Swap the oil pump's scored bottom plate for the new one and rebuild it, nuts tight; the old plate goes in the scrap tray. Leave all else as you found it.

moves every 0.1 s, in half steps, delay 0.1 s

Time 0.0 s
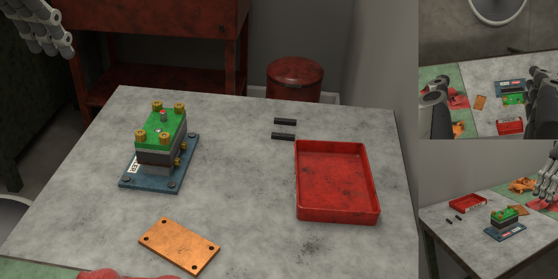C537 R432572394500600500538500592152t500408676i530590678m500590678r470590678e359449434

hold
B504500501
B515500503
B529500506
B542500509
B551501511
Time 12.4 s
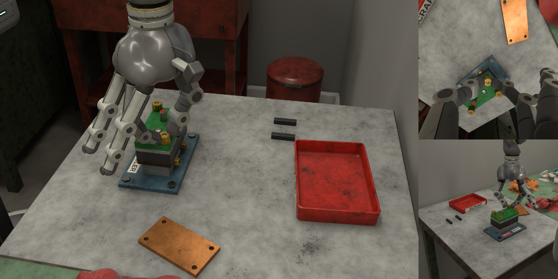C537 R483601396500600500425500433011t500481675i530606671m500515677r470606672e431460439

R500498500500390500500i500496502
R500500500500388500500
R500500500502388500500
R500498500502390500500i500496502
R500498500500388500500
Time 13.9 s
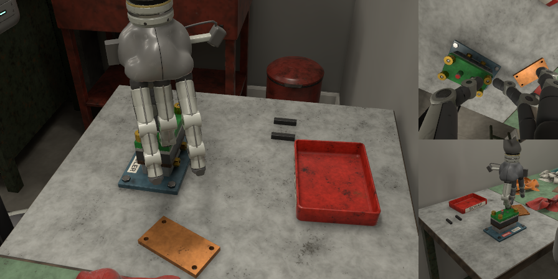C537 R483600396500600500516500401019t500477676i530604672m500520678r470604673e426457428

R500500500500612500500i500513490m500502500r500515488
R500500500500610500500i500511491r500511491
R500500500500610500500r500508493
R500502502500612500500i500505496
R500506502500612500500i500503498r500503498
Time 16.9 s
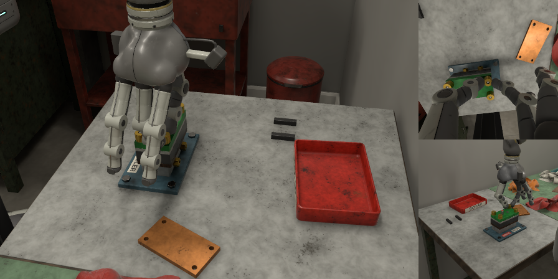C537 R483601396500600499470499405012t500481675i530600675m500516677r470594677e429458434

R500500500500388500500
R500500500500388502500
R500500500500388502500
R500500500502390500500
R500500500502416500500t500505498m500492497
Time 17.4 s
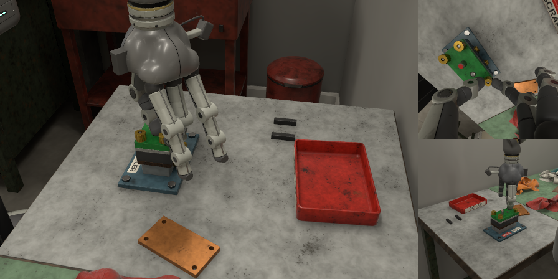C537 R483601396500600500571500430012t500481675i530600675m500516677r470594677e425457424

R500498500500460500500t500499500m500499500
R500496500500518500500t500498500m500501500
R500494500500574500500t500497500m500502500
R500494500500604500500
R500498500500612500500t500499500i500502499m500502500r500502499
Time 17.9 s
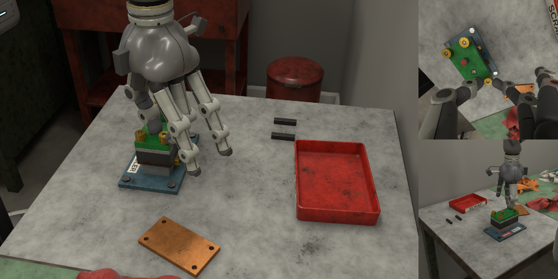C537 R483600396500600500565500424017t500478675i530600675m500518678r470594677e424456423

R498500500500612500500t500499500i500513492m500503500r500516491
R500500500500612500500i500514491r500523487
R500500500500612500500t500499500i500513491r500522486
R500500500500612500500t500499501i500511491r500514490
R498500500500612500500i500511491e511506530
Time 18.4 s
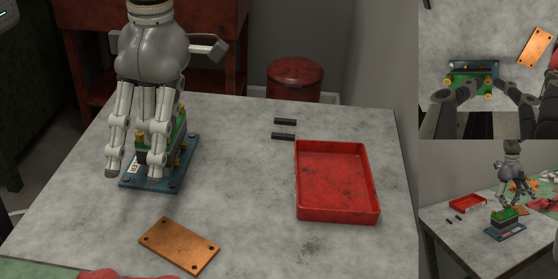C537 R483600396500600500462500407021t500477675i530615665m500521678r470618663e428457432

R498500500500612500500r500505496
R500502500500610500500r500505496
R500508502498610500500
R500508502498612500500i500501499
R500504500500612500500r500502498
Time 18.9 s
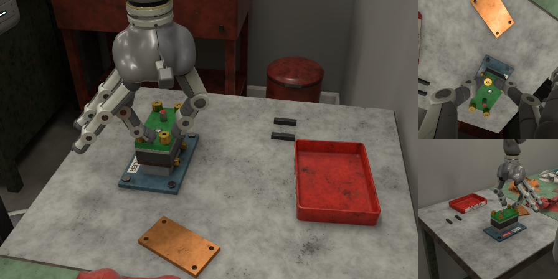C537 R483601396500600500400500491021t500476676i530624658m500521677r470623659e432460443

R498502502500610500500t500506500m500498501r500502498
R498502502500610500500
R500502502500586500500t500502499m500500501r500502498
R500500500500540500500t500505498i500496504m500493498r500499500
R498500498500482500500t500509496i500493506m500487495r500496503
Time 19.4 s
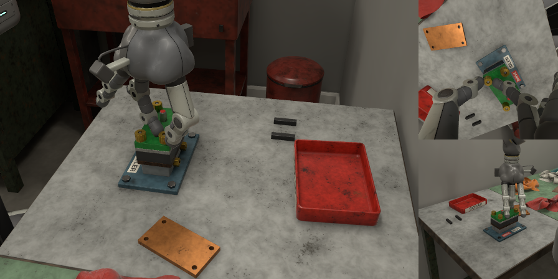C537 R483601397500600500433500574015t500480676i530624657m500518678r470622659e437467455

R498500498500426500500t500511496i500493506m500485494r500493505
R498500498500396500500i500492506r500494504e480472447
R498498498500388500500t500511496i500492506m500485494r500496503
R500498498500388500500i500492506
R500500498500388500500i500492505r500501499
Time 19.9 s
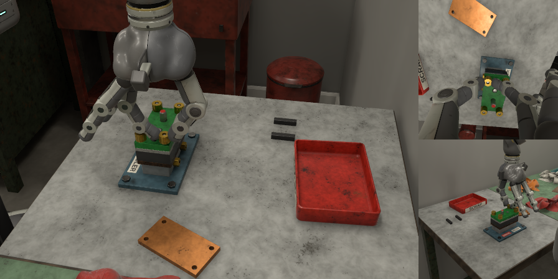C537 R483601397500600500400500504011t500481675i530613666m500516677r470607671e434462447

R500500498500388500500i500492505
R500498500500388500500i500493504
R500498500500388500500i500493504r500503498
R500500500500388500500
R500500498500388500500i500495502
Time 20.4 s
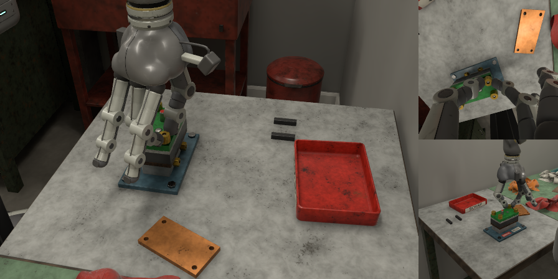C537 R483601396500600500451500413011t500481675i530602673m500516677r470604673e429458435

R500498500500388500500
R500500500500390500500i500497501r500503498
R500500500500388500500i500496501
R500500500500388502500
R500500500500390502500
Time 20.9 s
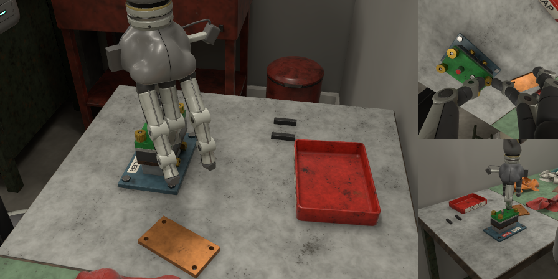C537 R483601396500600499555499416011t500481675i530595676m500516677r470605672e425457425

R500498500500414500500t500505498i500501500m500492497r500501499
R500498500502460500500t500499500m500499500r500501500
R500496500502518500500t500498500m500501500r500501500
R500494500500574500500t500497500m500502500
R500494502500604500500m500503500
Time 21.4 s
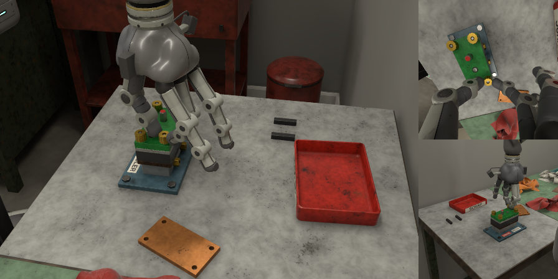C537 R483601396500600500579500439015t500479676i530596676m500518678r470606672e424456421

R500498502500612500500t500498500i500502499r500501499
R500500498500612500500r500502499
R500500500500612500500i500515492m500501500r500508495
R498500500500612500500t500499500i500517490m500501500r500514490
R500500500500612500500t500499500i500516490m500501500r500511492
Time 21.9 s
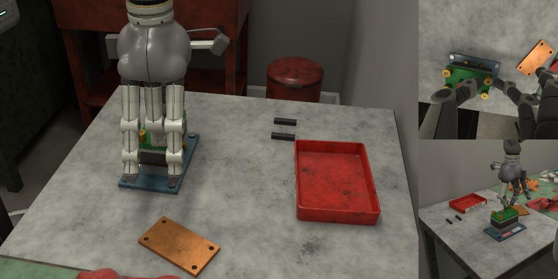C537 R483600396500600500483500401020t500477676i530604671m500520678r470607671e427457430

R500500500500612500500t500499500i500514490m500501500r500514489
R500500500500612500500i500511492m500501500
R498502500500610500500t500499500i500508494
R498506500500610500500r500505495
R500508502500612500500e519516539
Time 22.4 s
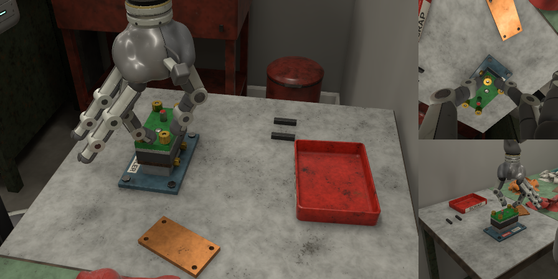C537 R483600396500600500405500470022t500476676i530624658m500522678r470622659e431459440

R500504502500612500500i500501499r500503497e519518541
R499502504500610502500t500504500m500497501r500504497
R499504504500610502500
R500502500500586500500t500504500i500501499m500497501
R500500498500540500500t500501500m500499500r500501499
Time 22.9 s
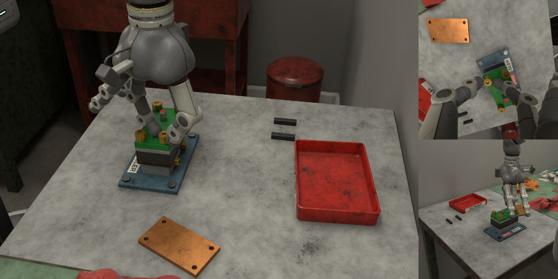C537 R483601397500600500427500568016t500479676i530624658m500518678r470624658e437465453

Rt500504498i500499500m500493497r500497502
Rt500508497i500496504m500486494r500493506
Rt500510496i500493506m500483493r500493506
Ri500492506r500492506
Rt500511496i500492506r500492506
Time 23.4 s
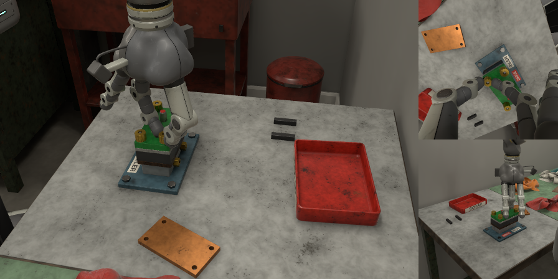C537 R483601397500600500434500575013t500480675i530617663m500516677r470618663e438467455

R500498500500474500500i500494505r500492506
R500498500500428500500i500494504r500492505
R500500500500398500500i500496502r500492505
R500498500500388498500r500492504
R500498500500386498500r500492504
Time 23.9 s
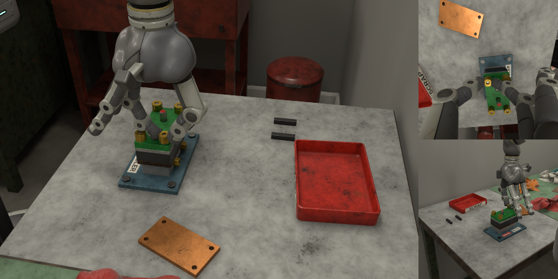C537 R483601397500600500403500526011t500481675i530604673m500515677r470606671e435464449

R500500498500388500500r500493504
R500498498500388500500r500493503
R500498500500390500500
R500500500500390500500
R500498500500388500500
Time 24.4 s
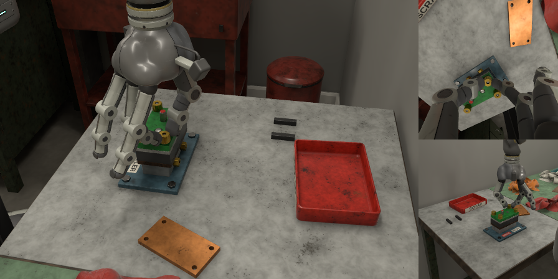C537 R483601396500600500433500426011t500481675i530602674m500516677r470595676e430459437

R500498500500388500500
R500500500500388500500
R500498500502390500500
R500498500502390500500
R500500500500388500500
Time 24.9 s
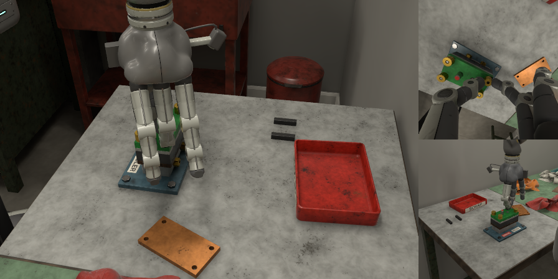C537 R483601396500600500534500406011t500481675i530602674m500516677r470595676e426457427

R500498502500388500500
R500498502500414500500t500505498i500503498m500492497
R500498500500460500500t500499500i500501500m500499500
R500496502500518500500t500498500m500501500
R500494500500574500500t500497500m500502500
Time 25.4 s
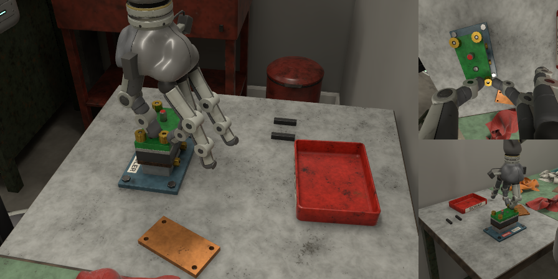C537 R483601396500600500587500451014t500480675i530601675m500517678r470595676e424456420

R500494500500606500500m500502499
R498496500500614500500t500498500m500502500r500502499
R498502500500614500500t500499500i500508495m500503500r500511494
R500506500500614500500i500513492r500520489e514508526
R500506500500614500500t500499500i500510493r500520488
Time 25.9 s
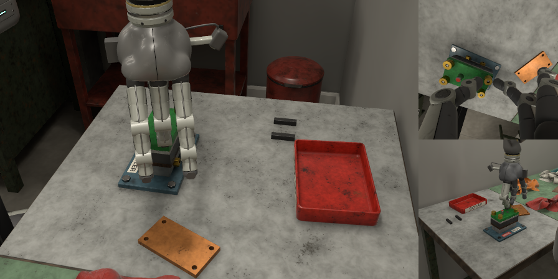C537 R483600396500600500503500400020t500477675i530607671m500521678r470601673e426457428

R500504500500614500500i500512490r500514491
R500502500500614500500t500503500i500513489m500496500r500512490
R500500500500614500500
R498500500500586500500m500496500
R500500500500538500500t500499500m500499500
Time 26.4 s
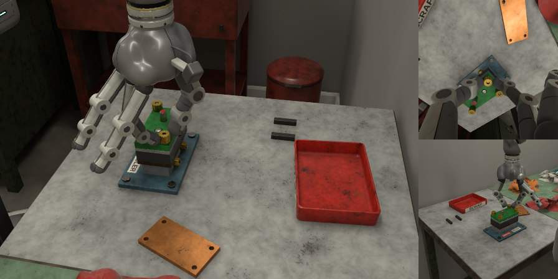C537 R483601397500600500413500450016t500479675i530620661m500518678r470623658e430459437

R500500498500482500500t500503499i500503497m500494498r500499501
R500500498500426500500t500507497i500499501m500488495r500497503
R500498500500394500500t500510496i500495504m500484493r500494505
R500498500500386498500i500493506m500486494r500492506
R500498500500386498500t500510497i500492506m500485494r500492506
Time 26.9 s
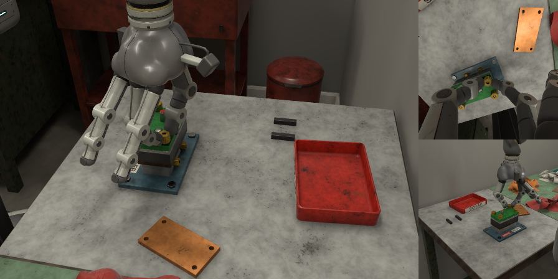C537 R483601396500600500448500415012t500480674i530617664m500516677r470620660e429458434

R500498500500386500500t500509497i500493505r500492506
R500498500500386500500r500492505
R500498500500386500500i500499501r500492505
R500498502500386500500r500492505
R500498502500388500500r500493504
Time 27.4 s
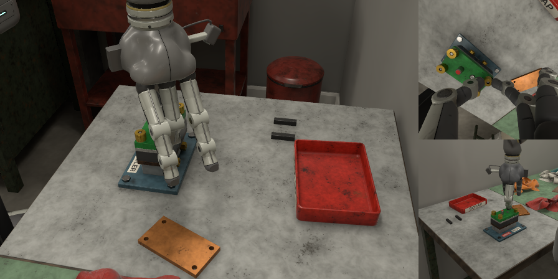C537 R483601396500600500554500416012t500481675i530607671m500516677r470608669e425457425

R500498500500414500500t500504498i500499500m500492497r500499501
R500498500500460500500t500499500m500499500r500504497
Rt500498500m500501500
Rt500498500i500498502m500502500
R500498500i500497502
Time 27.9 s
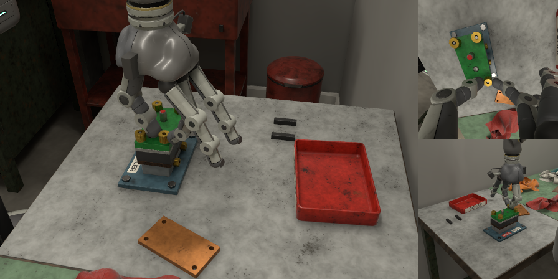C537 R483601396500600500588500453015t500479675i530606671m500518678r470607669e423456420

Ri500498502
R500498500500526500500t500499500i500501499
R498496500500574500500i500502499
R498496500500604500500i500508495m500502500r500506497
R500502500500614500500i500511492m500503500r500507496
